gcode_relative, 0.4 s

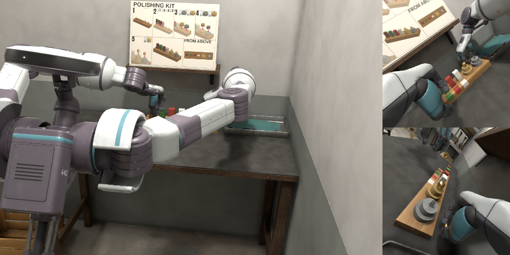R 954 -395 849, 13 -1 -99, 13 99 1, 9, tips 21 42 153, 29 69 154, 5 75 154. L 748 -152 939, 21 -5 -98, -94 25 -21, 38, tips 22 -29 153, 29 -87 155, 5 -87 154. Base. Camera -769 -471 1582, 90 9 -43, 12 -99 3

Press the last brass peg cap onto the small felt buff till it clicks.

T1 G91 G1 X-4.2 Y-17.5 Z13.7 A0.2 B-0.3 C-2.4 S0.0
T1 M100 (thumb) 0.3 1.9 -1.0
T1 M100 (index) 0.1 -1.0 -0.6
T1 M100 (middle) 0.0 -1.0 0.0
T2 G91 G1 X0.0 Y0.0 Z0.0 A0.0 B0.0 C0.0 S37.4
